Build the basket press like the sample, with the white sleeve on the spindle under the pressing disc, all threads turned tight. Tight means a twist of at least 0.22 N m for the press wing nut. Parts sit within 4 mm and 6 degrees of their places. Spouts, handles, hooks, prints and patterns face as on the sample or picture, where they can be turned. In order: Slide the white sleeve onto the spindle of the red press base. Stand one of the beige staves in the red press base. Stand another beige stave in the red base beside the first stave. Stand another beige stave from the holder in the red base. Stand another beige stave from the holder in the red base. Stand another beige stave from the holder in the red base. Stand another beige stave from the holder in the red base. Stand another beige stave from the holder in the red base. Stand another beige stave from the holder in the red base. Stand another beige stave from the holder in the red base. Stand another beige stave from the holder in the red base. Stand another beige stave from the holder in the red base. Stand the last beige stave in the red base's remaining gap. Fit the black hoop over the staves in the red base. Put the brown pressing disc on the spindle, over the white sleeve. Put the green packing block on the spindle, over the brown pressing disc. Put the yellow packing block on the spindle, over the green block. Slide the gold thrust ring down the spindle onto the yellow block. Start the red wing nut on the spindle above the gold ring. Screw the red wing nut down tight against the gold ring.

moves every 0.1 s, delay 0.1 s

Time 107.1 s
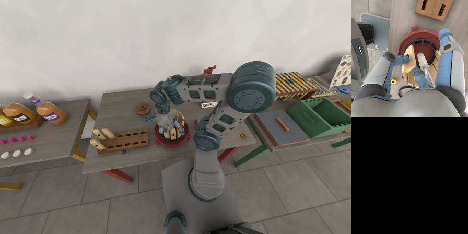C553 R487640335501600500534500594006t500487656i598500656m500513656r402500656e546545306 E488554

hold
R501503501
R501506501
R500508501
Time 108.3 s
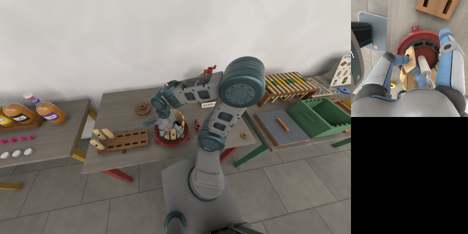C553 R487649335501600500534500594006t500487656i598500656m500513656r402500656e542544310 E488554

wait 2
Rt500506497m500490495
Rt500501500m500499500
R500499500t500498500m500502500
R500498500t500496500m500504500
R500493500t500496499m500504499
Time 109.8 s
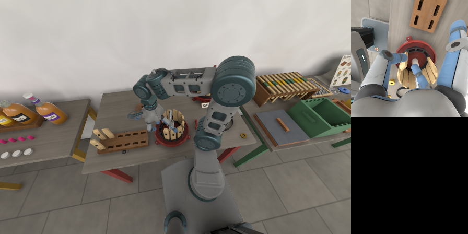C553 R467633336501600500534500594022t500479657i619500642m500520657r382500643e528545313 E488554

R437501503
R436504503i503500497r498500498
R436506504500499501500e444515510
R437507504500493501500r499500499e445519509
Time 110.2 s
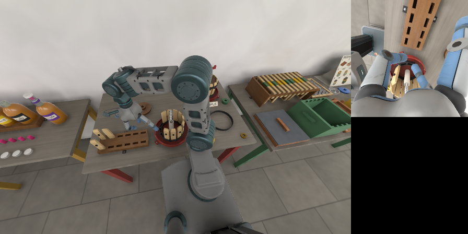C553 R444633337502600500534500594022t500479657i623500639m500520657r377500639e509547316 E488554

R438508504501486502500
R437510503501480502500
R437511503501476501500
R443513504500477501500
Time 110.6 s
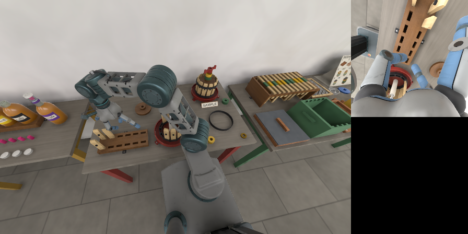C553 R417636338501600500517500598022t500479657i624500638m500520657r377500638e485556319 E488554

R450515503500480501500
R462518502501484502500
R474523501501489502500
R487526501500494501500
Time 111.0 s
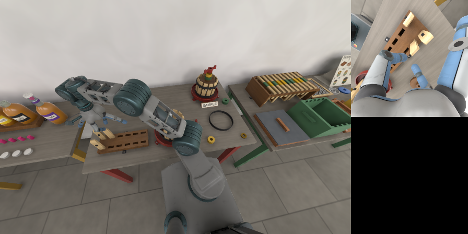C553 R396642339501600500488500599022t500479657i624500638m500520657r377500638e465568319 E488554

R496526501t500504500m500496500
R500520500
R501512500501500501500t500504500
R501506500t500505500m500496500
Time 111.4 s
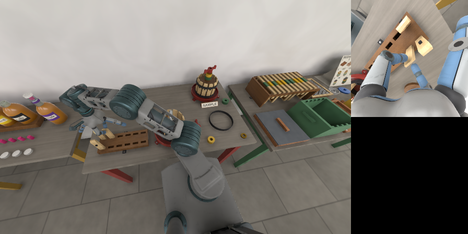C553 R393653339500600500483500599016t500483657i624500638m500517657r377500638e461573320 E488554

Rm500496500
Rt500505500m500496500
Rt500501500m500499500
R500499500t500505497i498500502m500492496r501500501
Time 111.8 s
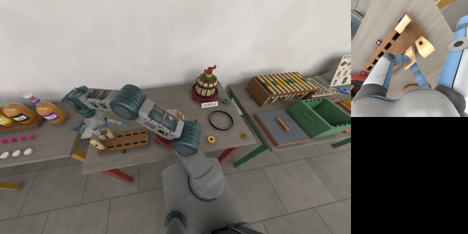C553 R393654339500600500483500599010t500486658i624500638m500515658r377500638e461573320 E488554

R500493500t500510494i495500504m500483490r504500503
R500484500t500514491i493500506m500478486r506500505
R502476501t500513492i493500505r507500505
R506471502500499500500t500513493i493500505r507500505
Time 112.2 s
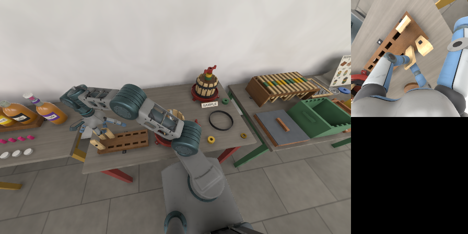C553 R393651339500600500483500599007t500488656i620500641m500513657r380500641e461572319 E488554

R520472505500497500500i493500505r507500505
R536476509500494500500i493500505r506500504
R552484513500487500500i493500504r505500504e548477509
R560491515499481500500i493500504r505500503
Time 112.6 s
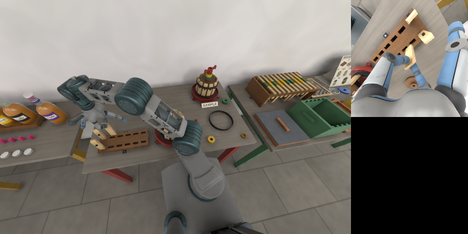C553 R404639342499600501476499597006t500488656i611500648m500513656r388500647e475562321 E488554

R564497517499476499500i494500504r505500503
R564500518500473499500r506500503
R563501518500471499500i496500503r504500503
R564500519499470499500i495500503
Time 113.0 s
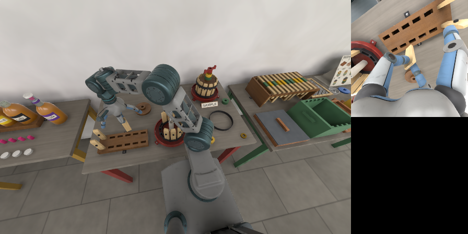C553 R427638348499600501448499585006t500488656i605500651m500513656r393500650e493556323 E488554

R563500518499471499500i494500503r503500502
R562501517500473499500i494500503r505500503
R557501514500477500500
R551501512500481499500r505500503
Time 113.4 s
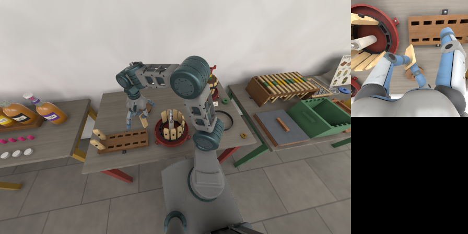C553 R453638356499600500417499556006t500488656i599500655m500513656r397500653e514550323 E488554

R541501508500486499500
R531502505500491499500
R522502503500495499500
R515501502500497499500
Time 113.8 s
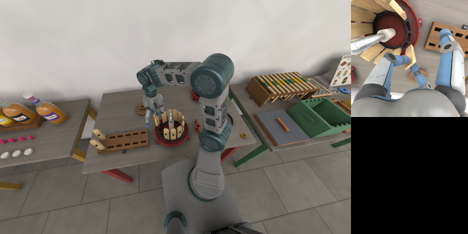C553 R471639360499600500407499537006t500488656i597500656m500513656r401500655e527548321 E488554

R507501501
R502500501
hold
hold
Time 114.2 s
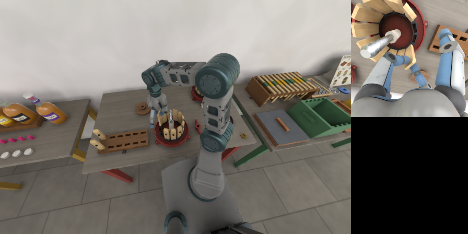C553 R476639360500600500406500534006t500488656i597500656m500513656r402500655e530547321 E488554

R499503500
R499505499
R499508499
R500509500
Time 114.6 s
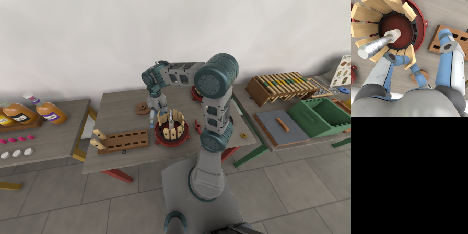C553 R475640360500600500406500534006t500488656i597500656m500513656r402500655e529547321 E488554

R500511500
R500512500500500501500
R500512500
R500510500
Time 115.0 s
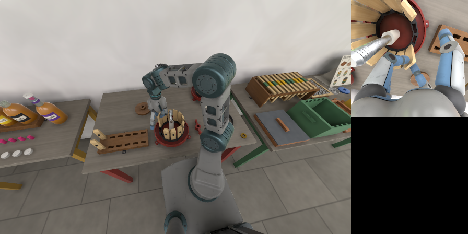C553 R475645360500600500406500534006t500488656i597500656m500513656r402500655e528548322 E488554

R500507500
R500504500
R500502500
hold
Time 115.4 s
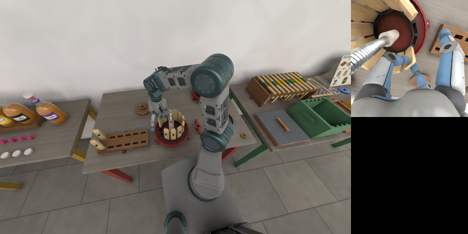C553 R475648360499600500406499534006t500488656i597500656m500513656r402500655e527549323 E488554

hold
R500500500t500506497m500489494
Rt500500501m500500501
R500499500t500498500m500502500
R500498500t500496500m500504500
R500493500t500494499i508500496m500505499r493500496
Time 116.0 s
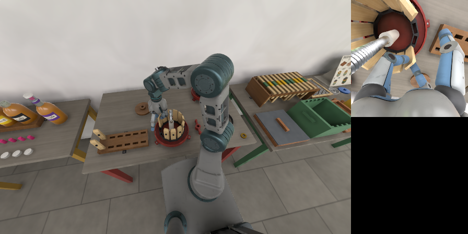C553 R475648360499600500406499534011t500485657i597500656m500516657r402500655e527548323 E488554

R499486500t500494500i515500492m500506500r485500491
R496477498i515500491m500504501r485500491
R490473495t500498501i514500490r486500491
R475475488i513500490r489500492
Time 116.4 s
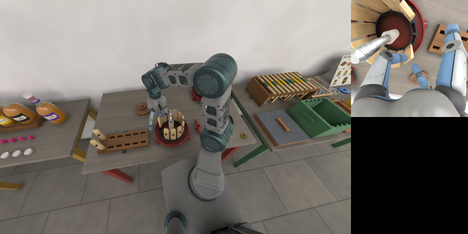C553 R474641360499600500406499534022t500480657i611500649m500521657r389500648e528548321 E488554

R460482481500501499500r490500493
R447489475500506499500r493500494
R442495473500513500500i504500496r495500496
R441499472500518500500e458510501
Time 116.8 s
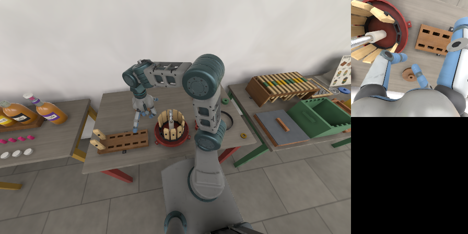C553 R456634351500600500408500540023t500479657i621500640m500521658r377500640e520548320 E488554

R441501473500521500500i502500498
R440503473500523501500i501500500
R439503473500525501500
R439504473500526501500
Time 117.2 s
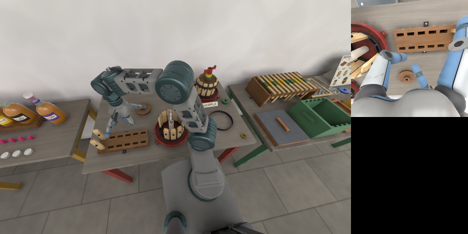C553 R431635340500600500426500567023t500479657i624500638m500521658r376500638e501552320 E488554

R440505474500527501500
R440506475500526501500
R440507476500524501500
R444510477500521501500i500500499
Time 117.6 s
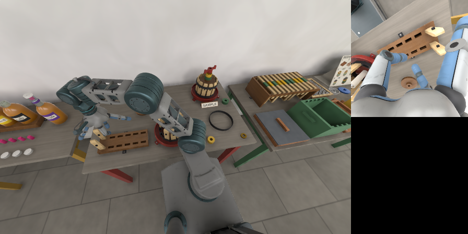C553 R402637327501600500460501592023t500479657i624500639m500521658r376500638e472562315 E488554

R449513480500518501500
R459518485500514501500
R471523490500510501500
R485527496501505501500
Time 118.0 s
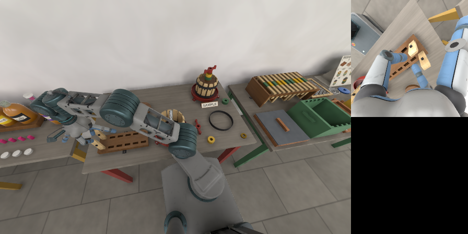C553 R386643321501600499479501598023t500479657i624500638m500521658r376500638e458570311 E488554

R496528500501502501500t500505500m500494500
R501522500
R501513501t500505500m500494500
R500506500t500505500m500494500
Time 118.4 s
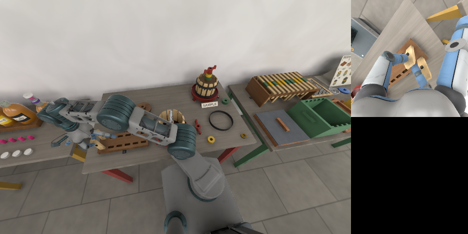C553 R383654320500600500483500598013t500484658i624500638m500516658r376500638e453575309 E488554

Rt500505500m500494500
Rt500503500m500497500
Rt500505497i499500501m500491495r501500501
R501499501t500510493i496500504m500482489r504500503
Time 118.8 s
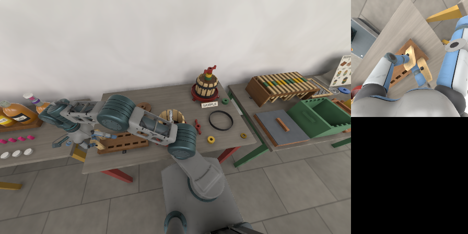C553 R383654320500600500482500598008t500486658i624500638m500514659r376500638e453575309 E488554

R501493501t500515490i493500506m500476484r507500506
R501484500t500514492i493500506m500478486r507500506
R501475500t500514492i493500506m500478486r507500505e505496500
R505470501i493500505r507500505
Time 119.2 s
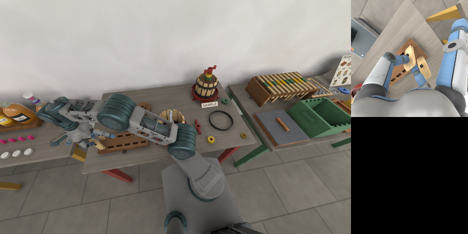C553 R383650320500600500482500598006t500487657i617500644m500512657r383500644e454574309 E488554

R521470506500502500500i493500505r507500505
R537473509500505500500i494500504r507500505
R552481513499511500500i493500504r507500505
R560490513499517500500i494500504r507500504
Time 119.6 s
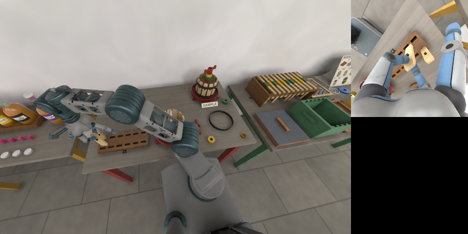C553 R397637324499600500490500600006t500487657i609500650m500512657r392500651e468563312 E488554

R563498514499521499500i494500504
R564502513500524499500i495500503
R564505514500526499500i498500501r504500502
R564505513499527499500r505500502
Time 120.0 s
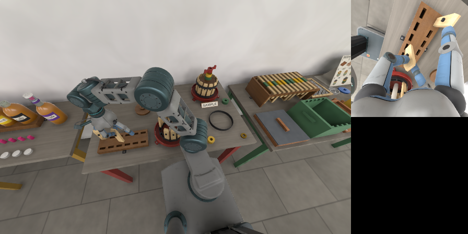C553 R420637328499600501520500598006t500487657i603500654m500512657r397500653e486554315 E488554

R564504513499526499500
R564504513499526499500i499500500r504500502
R564502513500525499500
R562500514500523499500i498500501
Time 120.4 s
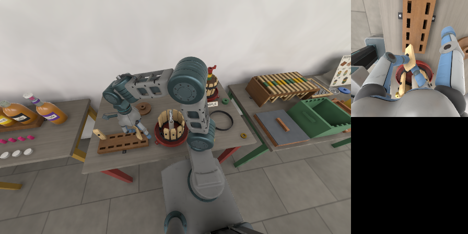C553 R451639335499600500559500581006t500487657i602500654m500512657r402500656e515546315 E488554

R557498513500518499500i496500502
R550498511499514499500
R541498509499509499500
R532500508500505499500
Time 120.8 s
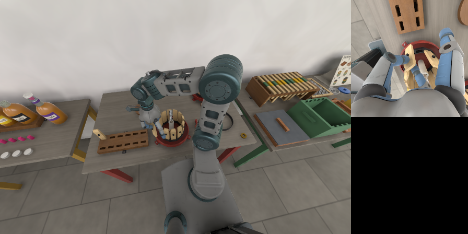C553 R472639340499600500575501566006t500487657i599500655m500512657r403500656e533545312 E488554

R521501505500502499500
R512502503
R505501502
hold
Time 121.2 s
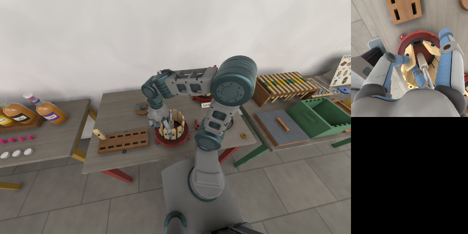C553 R479639341500600500577500564006t500487657i598500656m500512657r403500656e537544311 E488554

hold
hold
R501503500
R502505500501500499500
R501508500
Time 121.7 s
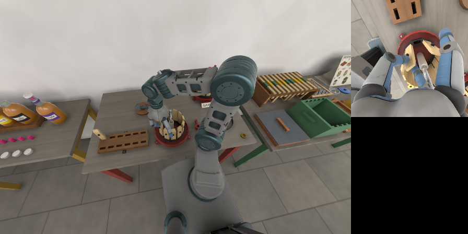C553 R479640341500600500576500564006t500487657i598500656m500512657r403500656e537544312 E488554

R500509500
R500511500
R500512500
R500512500
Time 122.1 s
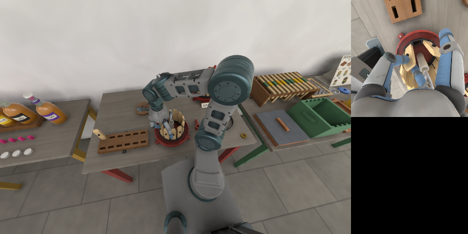C553 R479644341501600501576499564006t500487657i598500656m500512657r403500656e535544312 E488554

R500510500
R500507500
R500505500
R500502500
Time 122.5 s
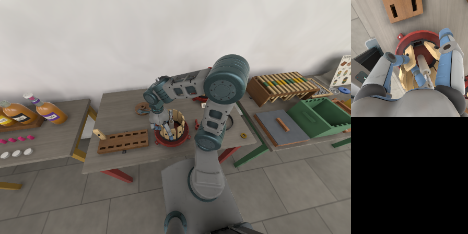C553 R479648341501600501576499564006t500487657i598500656m500512657r403500656e533545313 E488554

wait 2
Rt500507497m500488494
R500500500t500499500m500501500
R500499500t500498500m500502500
R500498500t500496500m500504500
R500493500t500493500i507500496m500507499r492500496
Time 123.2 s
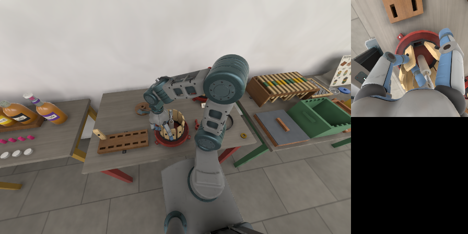C553 R479648341501600501576499564011t500485657i598500656m500515658r403500656e533545313 E488554

R499487500t500493500i515500491m500507499r485500491
R496479501t500497501i520500487m500505500r482500488
R489475503i516500489r486500490e503500501
R473477505i512500491r489500492
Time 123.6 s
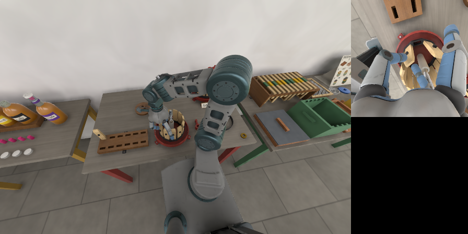C553 R478643342501600501576499564023t500479657i611500649m500521657r391500649e535544312 E488554

R457482506500499500500i507500494
R442488504500495500500i505500496r495500497
R436493501500490500500r495500496
R435497498500484501500
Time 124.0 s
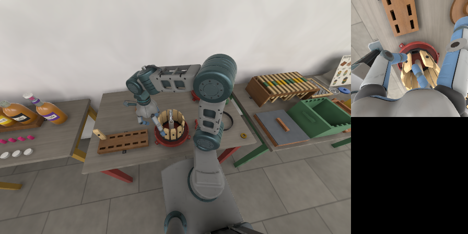C553 R462635343501600500575499567023t500479658i622500640m500521657r380500641e524546316 E488554

R435499495500480501500
R435501493500477501500
R435502492500474501500
R435503492500473501500
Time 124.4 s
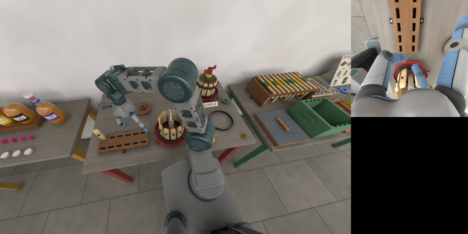C553 R431634341501600500550500587023t500479658i624500638m500521657r376500638e494553319 E488554

R435504491501472501500
R436506492501473501500
R436507493500474501500
R439511495500477501500
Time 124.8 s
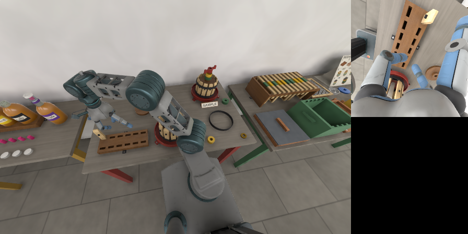C553 R404636338501600500512500599023t500479658i624500638m500521657r376500638e469564319 E488554

R444515497500481501500
R457520499501486501500
R470525502501490501500
R484527502500494502500
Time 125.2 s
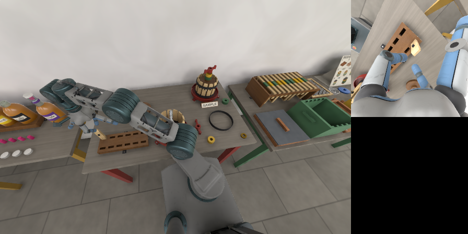C553 R384642337501600499488501599023t500479658i624500638m500521657r376500638e453576317 E488554

R494527502t500506500m500495500
R500521501
R501513500t500506500m500495500e501505503
R500506500t500506500m500495500
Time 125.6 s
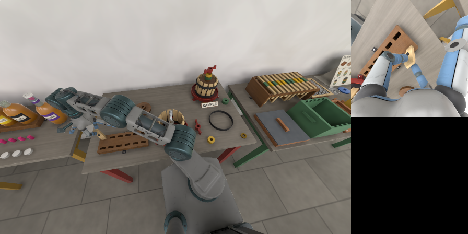C553 R380653337500600499482501598014t500484658i624500638m500518658r376500638e449583317 E488554

Rt500506500m500495500
Rm500497500
Rt500505496i499500501m500491495r501500501
Rt500510493i496500504m500482489r504500503
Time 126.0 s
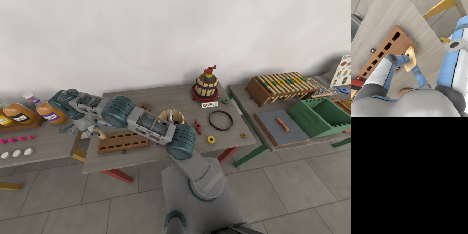C553 R380654337499600500482500598009t500488659i624500638m500516659r376500638e449583318 E488554

Rt500514490i493500506m500476485r507500506
R500499500i493500506m500478486r507500506
R500492500i493500506r507500505
R501485500t500514492i493500505r507500505
